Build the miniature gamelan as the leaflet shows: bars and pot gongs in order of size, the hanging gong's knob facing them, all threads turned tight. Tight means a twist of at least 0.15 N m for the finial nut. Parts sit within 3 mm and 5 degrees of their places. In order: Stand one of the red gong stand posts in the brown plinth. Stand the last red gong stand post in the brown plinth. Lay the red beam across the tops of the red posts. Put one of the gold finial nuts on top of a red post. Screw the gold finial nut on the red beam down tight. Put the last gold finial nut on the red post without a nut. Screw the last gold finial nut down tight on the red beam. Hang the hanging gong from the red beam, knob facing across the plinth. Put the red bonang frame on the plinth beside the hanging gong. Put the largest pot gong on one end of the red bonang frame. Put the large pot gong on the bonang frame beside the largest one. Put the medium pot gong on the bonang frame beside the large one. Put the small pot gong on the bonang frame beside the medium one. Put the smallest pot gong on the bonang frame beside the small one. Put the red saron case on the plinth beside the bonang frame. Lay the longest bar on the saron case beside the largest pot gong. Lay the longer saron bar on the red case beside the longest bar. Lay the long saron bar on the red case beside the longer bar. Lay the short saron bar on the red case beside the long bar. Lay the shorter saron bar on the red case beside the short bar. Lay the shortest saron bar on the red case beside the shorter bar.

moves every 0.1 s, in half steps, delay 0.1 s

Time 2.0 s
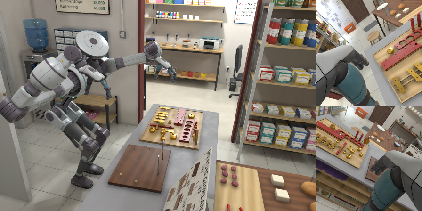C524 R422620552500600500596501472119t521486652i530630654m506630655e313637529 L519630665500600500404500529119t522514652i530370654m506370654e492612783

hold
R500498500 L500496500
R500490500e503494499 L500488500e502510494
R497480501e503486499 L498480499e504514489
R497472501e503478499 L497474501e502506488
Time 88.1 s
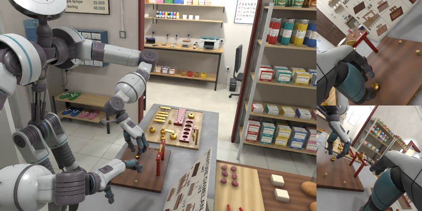C524 R476656415532588535559452565119t521486652i530630654m506630654e339637397 L481672493515599502415511552024t522465653i534420654m509420654e490584610

L503524499501500498500t500501500i500499500m500499500
L500512500t500501500i500499500e500502494
L500504500
hold
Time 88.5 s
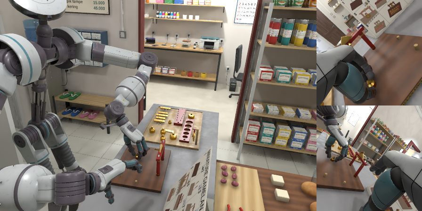C524 R476656415532588535559452565119t521486652i530630654m506630654e339637397 L482676493516599503416512552023t521464653i534420654m509420654e489587609

hold
hold
Lt500497500i500504500m500504500
Lt500496500
Li500504500m500504500
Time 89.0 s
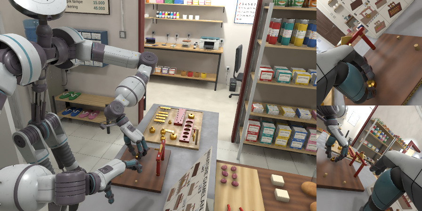C524 R476656415532588535559452565119t521486652i530630654m506630654e339637397 L482676493515599503416512552020t522462653i534422654m509421654e489587609

Lt500497500i500505500m500504500
Lt500497500m500504500
Li500505500m500504500
Lt500502500i500501500m500505500
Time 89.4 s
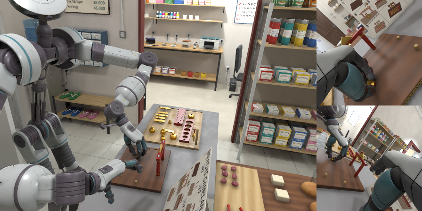C524 R476656415532588535559452565119t521486652i530630654m506630654e339637397 L482676493516599503416512552011t522459653i534427655m509427654e489587609

Lm500505500
Li500499500m500505500
Lt500498500i500501500m500501500
Lt501489497i499506498m499504497
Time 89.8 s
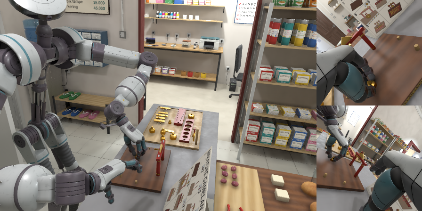C524 R476656415532588535559452565119t521486652i530630654m506630654e339637397 L482676493516599503416512552011t522461653i534427655m509432655e489587609

Lt501485496i499508498m499505497
L500496500t501490497i499505498m499504497
L500490500t500496499i500502499m500504498
L500482500t500495499i499503499m500503499
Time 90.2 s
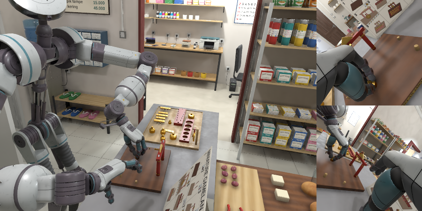C524 R476656415532588535559452565119t521486652i530630654m506630654e339637397 L482676493515599503416512552003t522455652i534431654m508432654e489587609

L500474500t500494499
L500472500t500493498m500504498
L500474500t500492498i499505499m500506498e504480501
L500482500t500491497i499506498e503484499
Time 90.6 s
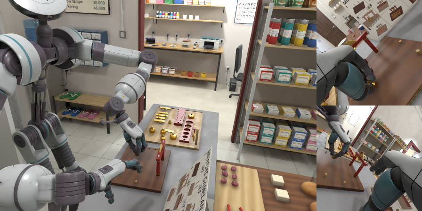C524 R476656415532588535559452565119t521486652i530630654m506630654e339637397 L482671493515599503416512552003t522455652i533431654m509431654e490585610

Lt501490497m499507497e500492500
Lt501488497i499507498m499508497
hold
L500500500t501486496i498508498m500508496
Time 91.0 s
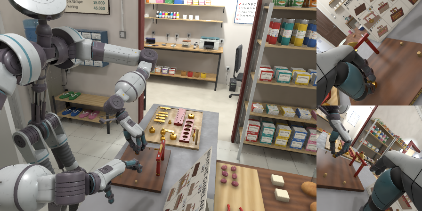C524 R476656415532588535559452565119t521486652i530630654m506630654e339637397 L482669493516599503416512552002t522454652i534431654m508433655e490582610

L501486498t501485495i498509497m500510495
L503466497500498500500t501484494i498510496
L507456492500486500500t501483494m499511494e506480483
L509454486500472500500e508486462
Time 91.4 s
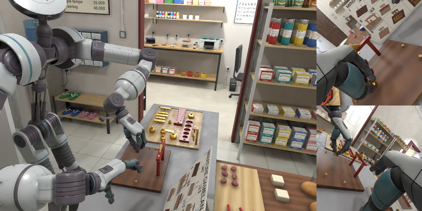C524 R476656415532588535559452565119t521486652i530630654m506630654e339637397 L482663493515599503413512549001t522454652i534432654m510432655e490580608

L513458482500466500500t502481493i497510496m498513493e508494452
L517458477500464500500t502480493i497511496e506496445
L521462474501464498500m499513493e504498439
L521464472501464498500t502479492m499514492e503500437
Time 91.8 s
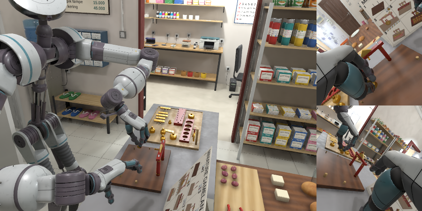C524 R476656415532588535559452565119t521486652i530630654m506630654e339637397 L485655489514599506405512528000t522453652i534432654m508433655e491579601

L522468470501464498500t502479492i497513495m499515492e501500436
L525472469501464498500t502478492e500502434
L526472465501464498500t502477491m499516491e499486431
L526476465501464498500t502476491i496514495m498517491e498468426
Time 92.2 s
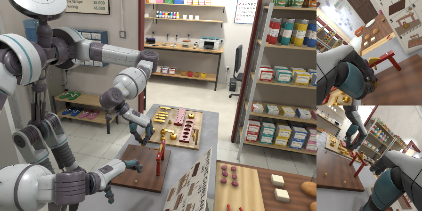C524 R476656415532588535559452565119t521486652i530630654m506630654e339637397 L490649483512599509401512502000t522452652i535433654m509433656e492579588

L529474464501464498500e496456426
L529476464501464498500e494456427
L530480466501464498500t503484493i497512495m501504498e491458428
L530482466501464498500e488460429
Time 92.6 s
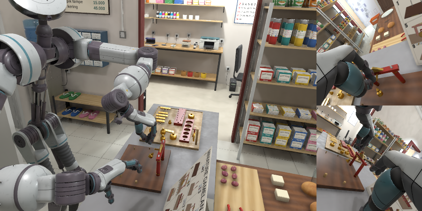C524 R476656415532588535559452565119t521486652i530630654m506630654e339637397 L496644475510599512404513475000t522443650i534435654m506445649e491572573

L531482465501464498500e484462430
L529484462500466500500t502484493i496513495e480464428
L528488466500468500500e480470435
L516496480501482498500i496514494
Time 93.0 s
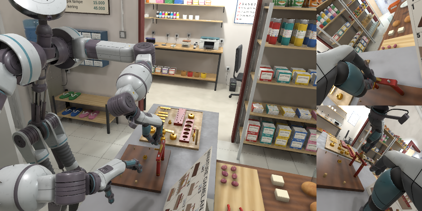C524 R476656415532588535559452565119t521486652i530630654m506630654e339637397 L503640467505599515416513448000t523443650i533434655m508445650e486562555

Lt501485494m499502499
Lt500493497i499510497m499499501
L499500502500500500500t499500499i500505498m499495502
Lt498507501i501502499m500492504
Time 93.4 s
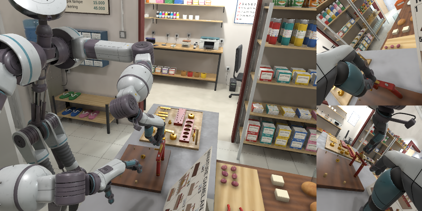C524 R476656415532588535559452565119t521486652i530630654m506630654e339637397 L504640466506599516417514446000t523443650i534434655m507444650e486562553

Lt498509502i500501500m500492505
Lt498508502i500501500m500492504
hold
hold
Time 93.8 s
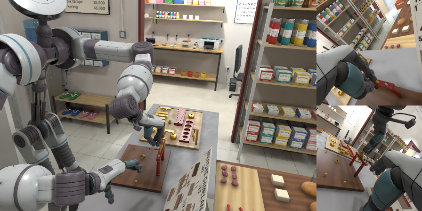C524 R476656415532588535559452565119t521486652i530630654m506630654e339637397 L504640466506599516417514446000t522450651i535435655m507437654e486562553

Lt501491497i498505498m500504498
Lt502481493i497510496m499509495
R500502500 Lt503477490i497511495m499511494
Lt502486495i498507497m500506497
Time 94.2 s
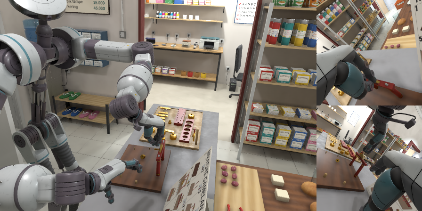C524 R476656415532588535559452565119t521486652i530630654m506630654e339637397 L504640466506599516417514446000t521446650i534437654m506439652e486562553

Lt501495498i499504499m502501500
Lt500500499i499501500m502498501
Lt499505501i500493502m500501498
Lt498527506i499470505m499510482
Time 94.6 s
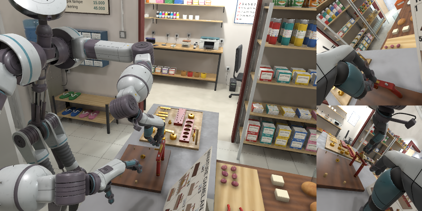C524 R476656415532588535559452565119t521486652i530630654m506630654e339637397 L504640466506599516417514446000t522447650i534435655m507440652e486562553

Lt496549505i494448502m499512460
Lt496557501i492448497m499504450
Lt502540497i493468495m500496465
Lt503520497i493482495m502495485
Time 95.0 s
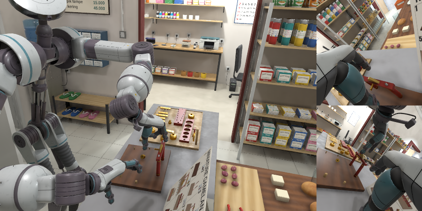C524 R476656415532588535559452565119t521486652i530630654m506630654e339637397 L504640466506599516417514446071t519504654i527377656m506448600e486562553

Lt502511497m501497493
Lt500506498i496496498m501498496
Li498498499m501499497
Lt500501500
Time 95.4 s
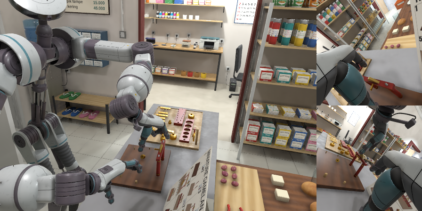C524 R476656415532588535559452565119t521486652i530630654m506630654e339637397 L504640466506599516417514446086t521515651i522372653m508445593e486562553

Lt500499500m501501500
hold
Lt501499500
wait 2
L498484506496504499500t500491502i500503501e504468512
L495470513491510496500t500488502i500506501e506442528
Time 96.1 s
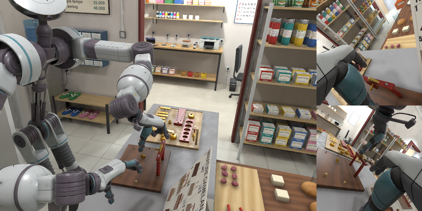C524 R476656415532588535559452565119t521486652i530630654m506630654e339637397 L504640466506599516417514446084t522513651i522372653m508446593e486562553

L489468524485520494500t500486501i500509501e513446556
L483480534479526492500t500488500i500509500e519468580
L481494540477528493500t499489500i499506499e522486594
L482498540476528495500t499489500e518492599
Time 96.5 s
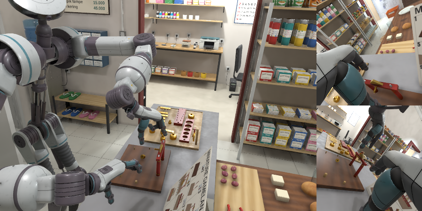C524 R476656415532588536559452565119t521486652i530630654m506630654e339637397 L502635470512599505411513456063t522498653i522384657m508446593e488552564

L482504540476528495500t500489500i500505499
L483508539475528497500t500489500i500507499e513522608
L481512540475528499500t500490500i500510500e509534612
L484514541475528499500t500491500i500510500
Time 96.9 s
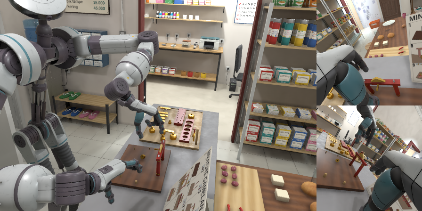C524 R476656415532588536559452565119t521486652i530630654m506630654e339637397 L498635478515598484404510474046t521485653i522392655m508446593e492552585

L488516538474528501500t500492500i500511500
L486524536475528503500t500492500i500511500
L488528532475528503500t500498500i500511500
L492532527475530503500t500498500i500505500e479538605
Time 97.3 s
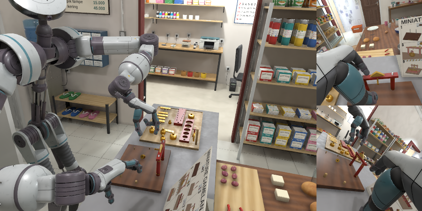C524 R476656415532588535559452565119t521486652i530630654m506630654e339638397 L494639486508592462400507495027t521473653i522407655m508446593e491561615

L494536526474530505500t500498500i500505500e474540601
L497538525474528507500t501500500i500503500e471546598
L498540521474528507500t501493499i501510499m500500498e468548590
L500540517476528508500t500498500i500502500m500499500
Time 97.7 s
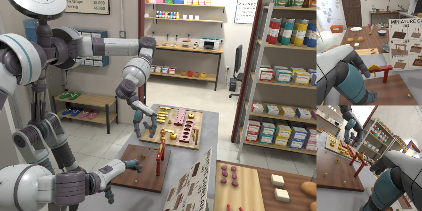C524 R476656415532588535559452565119t521486652i530630654m506630654e339638397 L492645490497585447401504513023t521472653i522412655m508446593e487567630

L502542516475528510500t500495499i501505499m500500499
L503546514476530512500t500502500i500497500m500500501
L505546510476530512500
L507544509476528512500
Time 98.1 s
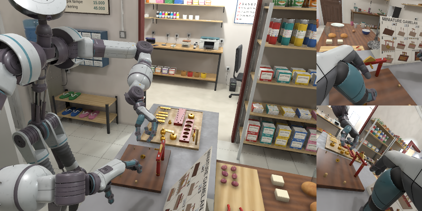C524 R476656415532588535559452565119t521486652i530630654m506630654e339638397 L491653492479574436406502534016t522468653i523417654m508446592e480577644

L507546509477528515500
L506546507479526516500
L505556504488516510500
L503564503494506504500
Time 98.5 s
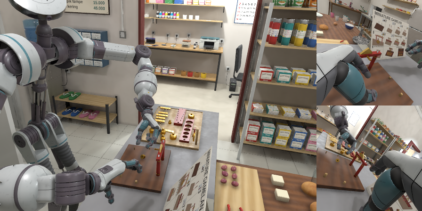C524 R476656415532588535559452565119t521486652i530630654m506630654e339637397 L490662494458560432415500553020t522470653i523414654m508446593e477584648

L502554501497502501500
L502540501
L502520501
hold
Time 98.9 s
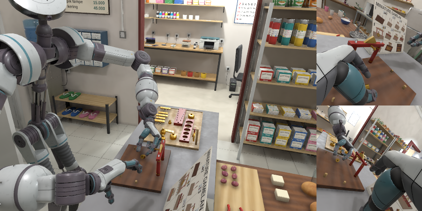C524 R476656415532588535559452565119t521486652i530630654m506630654e339637397 L491673494454558432417500556020t522470653i523414654m508446593e475594647

hold
hold
L500506500492498505500
L500514500486496510500
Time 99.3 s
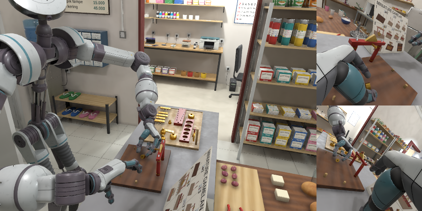C524 R476656415532588535559452565119t521486652i530630654m506630654e339637397 L491673494455557432417500555020t522470653i523414654m508446593e475595647

L501522503489496506500
L502520501495498502500
L500520500
L499518497
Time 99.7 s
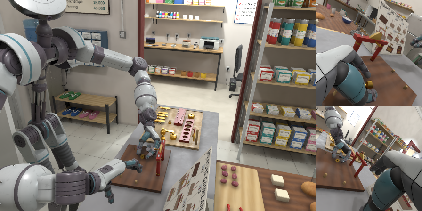C524 R476656415532588535559452565119t521486652i530630654m506630654e339637397 L491678494453551427416500554020t522471653i523414654m508446593e471604649

L501512498
L500504500
R500500500 Lt498499500
Li499499500
Li499500500
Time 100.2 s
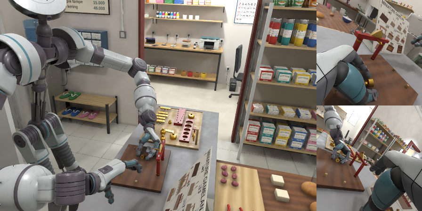C524 R476656415532588535559452565119t521486652i530630654m506630654e339637397 L491679494453550427416500554020t523470653i523414654m508446593e470606648

Lt498496500i500504500
hold
Lt498496500
Lt498496500i500504500
Lt498496500i500504500
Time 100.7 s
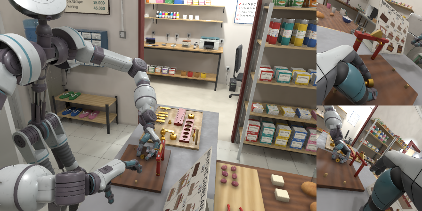C524 R476656415532588535559452565119t521486652i530630654m506630654e339637397 L490679494453550427416500554016t523468653i523418655m508446593e470606648

Lt498495500i500504500
Lt498495500i501504500
Lt498495499i501504500
Lt498494499i501504500
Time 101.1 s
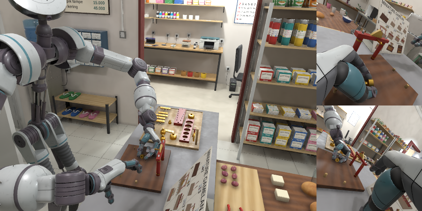C524 R476656415532588535559452565119t521486652i530630654m506630654e339637397 L490679494453550427416500554009t524464654i524423655m508446593e470606648

Li500504500
Li500504499m500500499
Lt498491497i501509497m500500496
Lt499486496i502513496
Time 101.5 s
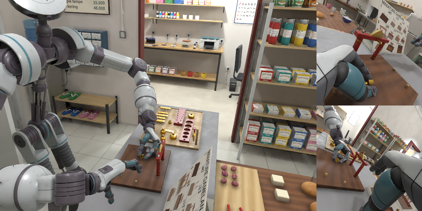C524 R476656415532588535559452565119t521486652i530630654m506630654e339637397 L491679494453550427416500554006t524462654i524425655m509446592e470606648

Lm500500496
L502498501t499485496i502512496m500500496
L502492501m500500496
L500482500t499488497i502510497m500500496
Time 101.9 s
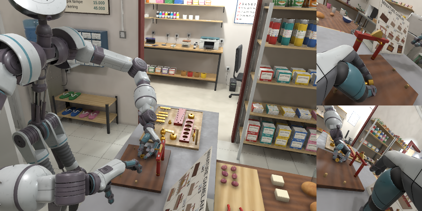C524 R476656415532588535559452565119t521486652i530630654m506630654e339637397 L491679494454551427416500554005t523461653i524425655m509446587e470606648

L498476499t500493498i501506498m500500496
L500470500t501494499i501505499m500500496
L500470500m500500496
L501480498m500499497
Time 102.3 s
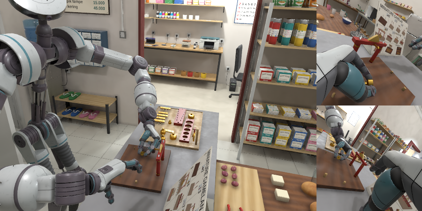C524 R476656415532588535559452565119t521486652i530630654m506630654e339637397 L491673494454551427416500554006t522461653i524424655m509445581e471602650

hold
hold
hold
L500478500
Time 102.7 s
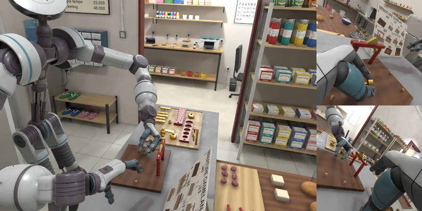C524 R476656415532588535559452565119t521486652i530630654m506630654e339637397 L491672494454551427416500554006t522461653i524424655m509445579e471601649

L500458500
L501444496506502496500t501493498i500507498
L500444494514502490500t502493498
L504446491521504484500
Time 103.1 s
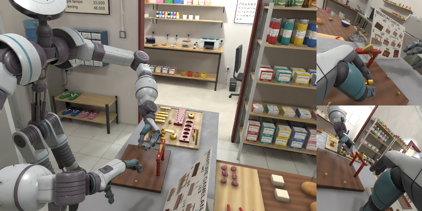C524 R476656415532588535559452565119t521486652i530630654m506630654e339637397 L491662493455555430416500554006t523461653i524424655m509445579e476589649

L502456490527504480500t501491497i501509497
L502460488530504477500t501490497i502510497e538378450
L502462488533504476500t501488497i502511497
L501464487533504476500t501487496i502512496m500500499
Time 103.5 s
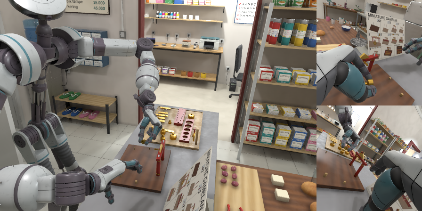C524 R476656415532588535559452565119t521486652i530630654m506630654e339637397 L492655492462572442417502556006t523461653i524425655m509445579e481571643

L504462484533504476500t501486496i502513496
L503464480533506476500
L506466479531506475500
L507470477531504475500e504402412
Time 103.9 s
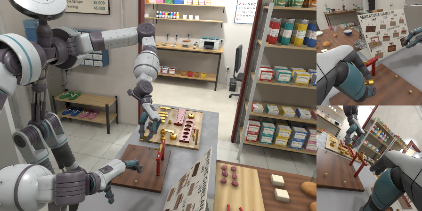C524 R476656415532588535559452565119t521486652i530630654m506630654e339637397 L493647489477590463420504560005t523460653i524425655m509445579e486540623

L507472475532504473500e502430417
L510474469532504473500e503458426
L511476466530504473500e504476429
L508488467529504475500e502472415
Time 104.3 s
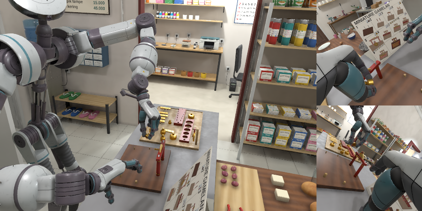C524 R476655415532588535559452565119t521486652i530630654m506630654e339637397 L496642485493598481422506562005t523460653i524425655m509445579e487531612

L509494465529504475500e498464405
L512494462530502473500t501488497i501512496e498482409
L512496462528502472500t502487497i502513496e497496411
L509506465528504472500e497502407
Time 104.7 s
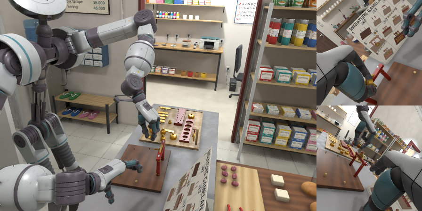C524 R476656415532588535559452565119t521486652i530630654m506630654e339637397 L499641478514599505425507566005t523460653i524425655m509445578e486526589

L512506464528504472500t502486496e500518416
L512504464528504472500e506540429
L512506464526504471500e507554436
L511512466526504471500e506564438
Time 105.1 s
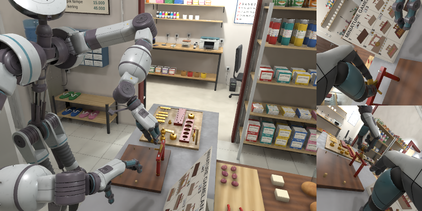C524 R476656415532588535559452565119t521486652i530630654m506630654e339637397 L502642472531593521428508569005t524460653i524425655m509445578e486529577

L511508466526504471500e502566439
L511512466526504471500e500570438
L510518468524504471500e498574439
L510520468525504469500e494576442
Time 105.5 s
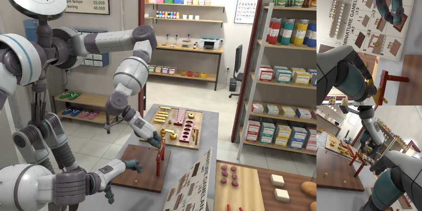C524 R476656415532588535559452565119t521486652i530630654m506630654e339637397 L506644465550579537432509573005t524460653i524425655m509445578e487543564

L511520472524504471500e490576447
L505524481516502480500e492558460
L504522489508502490500
L503514497502502494500t500489497i501511497
